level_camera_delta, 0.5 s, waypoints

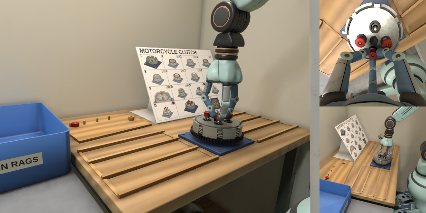R 174 168 613, 0 100 0, 84 0 -54, 18, tips 0 -17 147, 14 10 147, -15 9 147. Base. Camera 258, 1 24 97, 100 -4 0

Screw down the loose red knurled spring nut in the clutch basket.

R500497500500368500507t500496500i504500500m498501500 B500500500
